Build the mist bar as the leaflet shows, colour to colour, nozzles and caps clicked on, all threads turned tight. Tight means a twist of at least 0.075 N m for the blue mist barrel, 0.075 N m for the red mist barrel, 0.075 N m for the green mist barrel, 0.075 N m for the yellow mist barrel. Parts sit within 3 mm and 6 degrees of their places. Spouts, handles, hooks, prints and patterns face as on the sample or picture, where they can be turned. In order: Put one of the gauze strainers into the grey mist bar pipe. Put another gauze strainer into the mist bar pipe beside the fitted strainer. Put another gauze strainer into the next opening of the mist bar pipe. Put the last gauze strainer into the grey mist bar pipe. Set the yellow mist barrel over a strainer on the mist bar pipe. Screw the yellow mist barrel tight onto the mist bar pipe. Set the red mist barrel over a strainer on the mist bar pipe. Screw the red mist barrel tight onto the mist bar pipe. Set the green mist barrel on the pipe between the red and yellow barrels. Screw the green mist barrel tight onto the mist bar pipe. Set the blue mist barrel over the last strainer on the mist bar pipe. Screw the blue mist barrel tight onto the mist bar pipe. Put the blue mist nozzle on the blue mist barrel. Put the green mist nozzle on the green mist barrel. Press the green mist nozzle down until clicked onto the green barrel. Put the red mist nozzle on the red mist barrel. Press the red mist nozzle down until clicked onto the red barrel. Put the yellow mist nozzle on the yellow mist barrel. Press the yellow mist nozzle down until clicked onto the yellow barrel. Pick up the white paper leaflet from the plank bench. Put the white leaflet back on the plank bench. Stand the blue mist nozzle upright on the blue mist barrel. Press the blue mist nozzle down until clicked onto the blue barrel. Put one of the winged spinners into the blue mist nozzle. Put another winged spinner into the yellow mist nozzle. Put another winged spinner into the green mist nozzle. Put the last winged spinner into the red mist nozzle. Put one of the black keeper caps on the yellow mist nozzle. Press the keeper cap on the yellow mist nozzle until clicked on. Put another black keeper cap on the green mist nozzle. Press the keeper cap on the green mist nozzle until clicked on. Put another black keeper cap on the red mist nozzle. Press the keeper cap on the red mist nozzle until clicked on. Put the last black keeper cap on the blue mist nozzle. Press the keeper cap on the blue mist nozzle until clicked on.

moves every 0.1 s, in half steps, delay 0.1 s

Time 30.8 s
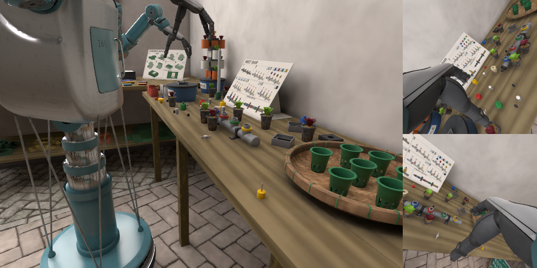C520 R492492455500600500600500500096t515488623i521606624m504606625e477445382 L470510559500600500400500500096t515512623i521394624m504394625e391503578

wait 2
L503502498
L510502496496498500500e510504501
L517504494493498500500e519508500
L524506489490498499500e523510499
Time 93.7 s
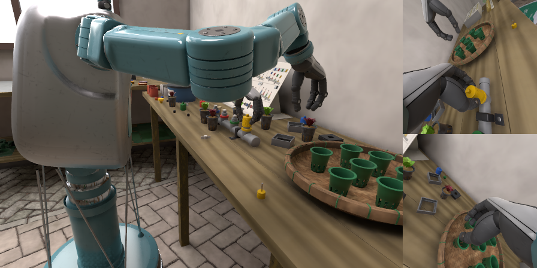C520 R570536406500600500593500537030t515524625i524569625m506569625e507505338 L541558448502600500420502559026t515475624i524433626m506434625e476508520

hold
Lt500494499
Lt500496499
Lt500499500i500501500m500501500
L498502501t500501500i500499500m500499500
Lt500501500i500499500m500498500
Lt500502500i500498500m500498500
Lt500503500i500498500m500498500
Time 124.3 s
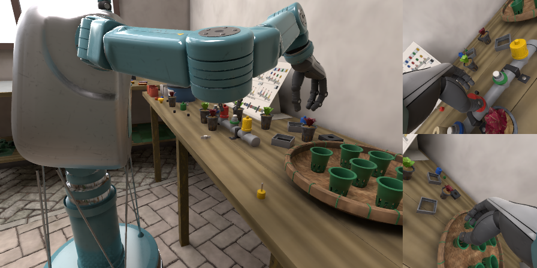C520 R570536406500600500593500537030t515524625i524569625m506569625e508505338 L527558489501600498401500485043t519484625i524425626m506425625e460503549

L541502531e502494499
L552502500t498496500e523494476
L539500468t500495500
L515500445t503495500
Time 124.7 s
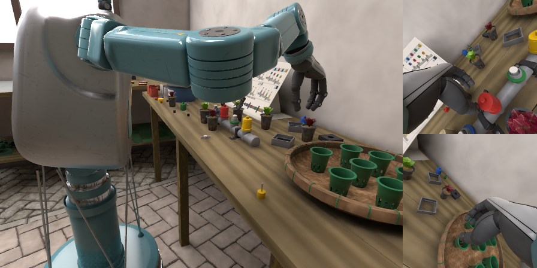C520 R570536406500600500593500537030t515524625i524569625m506569625e508506339 L534558495500600498401500486045t512485624i524425626m506425625e462502547

L480500446t506499500
L452502466t506505501
L450506503t502509501
L464506533t498509501
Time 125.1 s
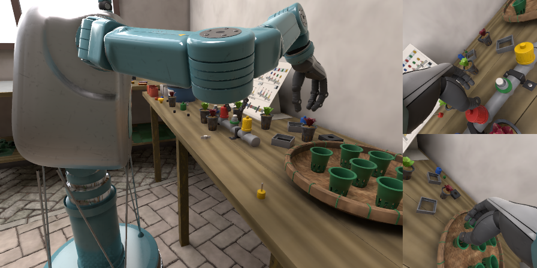C520 R570536406500600500593500536030t515524625i524569625m506569625e508506338 L533558485500600498401500486034t518475624i524425626m506425625e465503543

L481504533t495506500
L493502519t492501500
Lt494497500
Lt496495500
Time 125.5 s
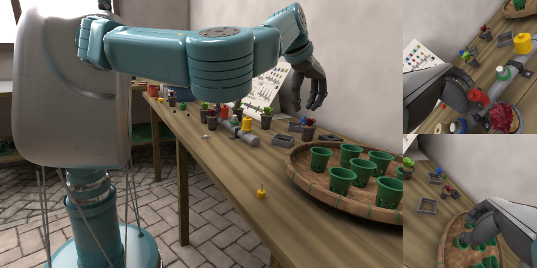C520 R570536406500600500593500537030t515524625i524569625m506569625e508506339 L528559490500600498401500486046t516487625i524425626m506425625e461504548

Lt497494499
L494500499t500497499i500502499e498492501
L488500496t502493499i499504499m500502499
L485498491t503489499i499506499m500505499
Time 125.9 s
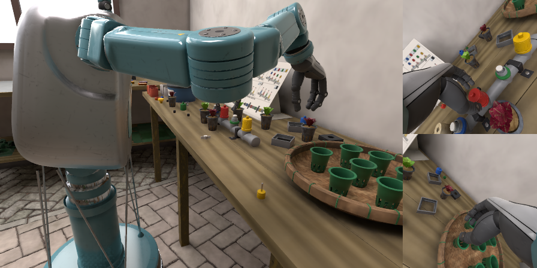C520 R570536406500600500593500537030t515524625i524569625m506569625e508505338 L527559490500600498401500486043t513484624i524427625m506426625e461502548

L484498486t502484497i499507499m500507498
L489498490t502486498i499507499m500507499
L497502502t501490498i500506499m500506499
L500506507t500507502i501496501m500497502
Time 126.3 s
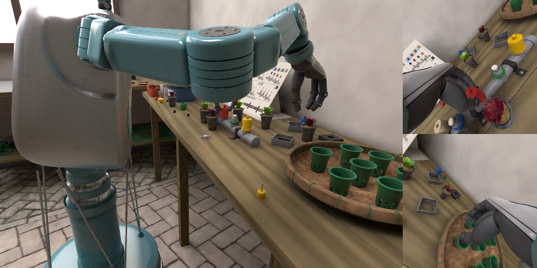C520 R570536406500600500593500537030t515524625i524569625m506569625e508505338 L524558488500600498401500485026t515472623i523432624m506430624e461503548

Lt499508502i501495501
Lt499508501i500495501m500496501
Lt499502500i500498500m500499500
Lt500499500i500501500
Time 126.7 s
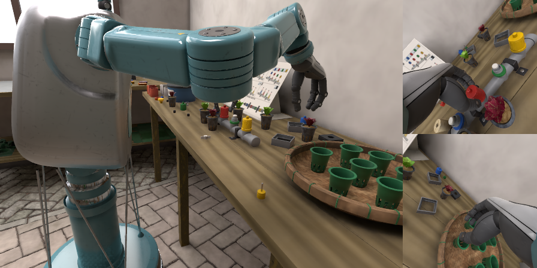C520 R570536406500600500593500537030t515524625i524569625m506569625e508505338 L524559489500600498401500486038t515480625i524427626m506427626e460503549

L500500500500502500500t500493500i500505500m500506500
Li500505500
L500500500500504500500t500494500i500505500m500506500
L500500500500508500500t500498499i500502499m500502499
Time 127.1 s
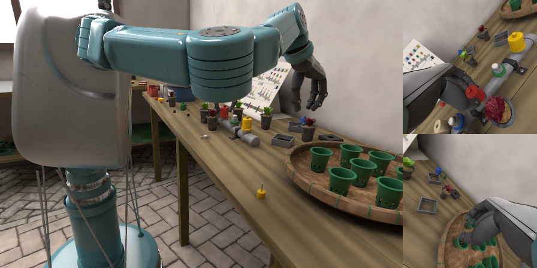C520 R570536406500600500593500537030t515524625i524569625m506569625e508505338 L524559489500600498401500487029t515475625i524431626m506431626e460503549

L500500500500516500500t501488496i499506498m500506497
L500500500500524500500t502478493i498511497m499510495
L500498500499534498500t502475491i498513496m499512495
L500498500499540498500t502475491
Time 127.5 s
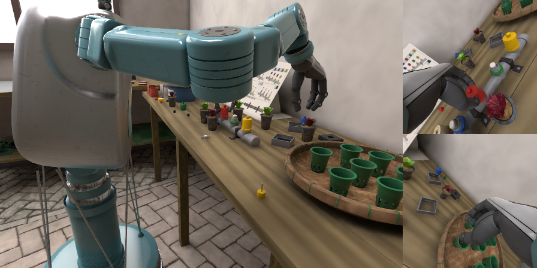C520 R570536406500600500593500537030t515524625i524569625m506569625e508505338 L524559489500600498400500501025t515472624i524432625m506433625e458503551

L500498500501534497500t502474491i498514496m500512495e487490513
L500496500500518500500
Lt502475491
L500498500500500500500
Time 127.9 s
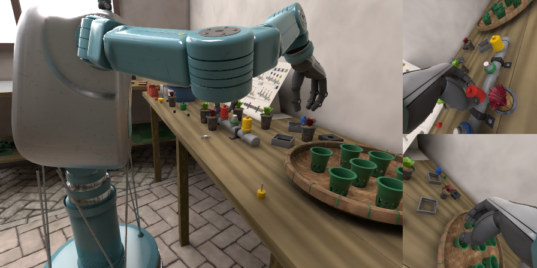C520 R570536406500600500593500537030t515524625i524569625m506569625e508505338 L524559489500600498402501521024t515472624i523432625m506433625e456502553

Lt502477492i499513497m500511496
Lt502478493
L499498498500514500500t502479493i499512497
L499498498500540500500t502480494m500510497
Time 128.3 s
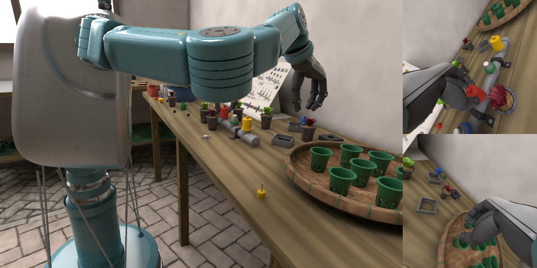C520 R570536406500600500593500537030t515524625i524569625m506569625e508505338 L524559489500600498402501521024t515472624i524432625m506433625e456502553

L500498500499544498500t501481494i498511497
L499498498499524498500t501482495m500509497
L499498498t501483495i499510497
Lm500508497
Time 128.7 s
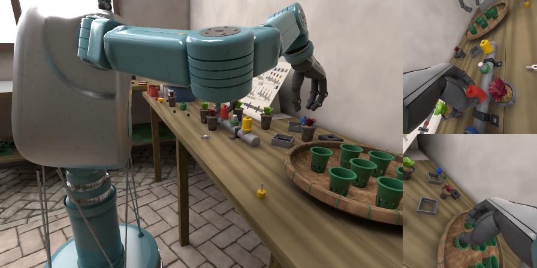C520 R570536406500600500593500537030t515524625i524569625m506569625e508505338 L525559489500600498410501543025t515472624i524432625m506433625e454501555

Lt501483495
L499498498500516500500
L499498498500542500500
L499498498500544500500t501482495m500509497
